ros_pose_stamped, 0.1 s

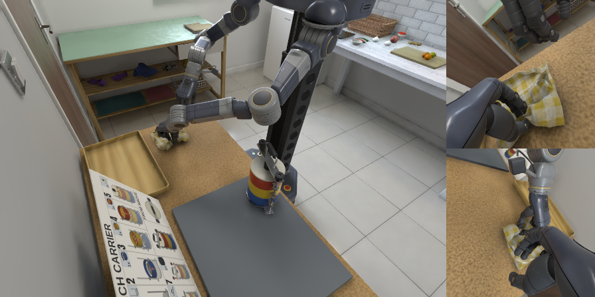R 428 -107 91, 0 0 -100, 83 56 0, 29, tips 15 25 124, 23 69 125, 7 69 126, -10 41 66, -21 39 60. L 554 -34 16, 1 -4 -100, -16 99 -4, 4, tips 14 -32 125, 24 -51 125, 6 -51 125, -10 -41 66, -21 -39 60. Base. Camera 772 743 707, -38 -61 -69, -86 51 2
right_pose: {position: {x: 0.4278, y: -0.1068, z: 0.0911}, orientation: {x: 0.467, y: 0.884, z: 0.000, w: 0.002}}
right_gripper: {position: 0.0294}
right_thumb: {thumb_x: 0.0149, thumb_y: 0.0246, thumb_z: 0.1244}
right_index: {index_x: 0.0235, index_y: 0.0688, index_z: 0.1254}
right_middle: {middle_x: 0.0065, middle_y: 0.0693, middle_z: 0.1257}
right_ring: {ring_x: -0.0096, ring_y: 0.0407, ring_z: 0.0662}
right_little: {little_x: -0.0210, little_y: 0.0392, little_z: 0.0597}
left_pose: {position: {x: 0.5535, y: -0.0337, z: 0.0159}, orientation: {x: -0.080, y: 0.997, z: -0.022, w: 0.002}}
left_gripper: {position: 0.0041}
left_thumb: {thumb_x: 0.0139, thumb_y: -0.0319, thumb_z: 0.1248}
left_index: {index_x: 0.0238, index_y: -0.0508, index_z: 0.1252}
left_middle: {middle_x: 0.0063, middle_y: -0.0511, middle_z: 0.1252}
left_ring: {ring_x: -0.0100, ring_y: -0.0406, ring_z: 0.0655}
left_little: {little_x: -0.0211, little_y: -0.0385, little_z: 0.0597}
base: {forward: 0.0000, left: 0.0000, turn_left: 0.000}

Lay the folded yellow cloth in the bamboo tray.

right_pose: {position: {x: 0.4280, y: -0.1068, z: 0.0910}, orientation: {x: 0.467, y: 0.884, z: 0.000, w: 0.001}}
right_thumb: {thumb_x: 0.0149, thumb_y: 0.0247, thumb_z: 0.1244}
right_index: {index_x: 0.0234, index_y: 0.0686, index_z: 0.1253}
right_middle: {middle_x: 0.0066, middle_y: 0.0693, middle_z: 0.1257}
right_ring: {ring_x: -0.0096, ring_y: 0.0407, ring_z: 0.0664}
right_little: {little_x: -0.0216, little_y: 0.0393, little_z: 0.0591}
left_pose: {position: {x: 0.5523, y: -0.0345, z: 0.0131}, orientation: {x: -0.081, y: 0.997, z: -0.019, w: -0.001}}
left_gripper: {position: 0.0002}
left_thumb: {thumb_x: 0.0149, thumb_y: -0.0391, thumb_z: 0.1241}
left_index: {index_x: 0.0242, index_y: -0.0473, index_z: 0.1251}
left_middle: {middle_x: 0.0062, middle_y: -0.0468, middle_z: 0.1250}
left_ring: {ring_x: -0.0100, ring_y: -0.0407, ring_z: 0.0658}
left_little: {little_x: -0.0208, little_y: -0.0386, little_z: 0.0600}
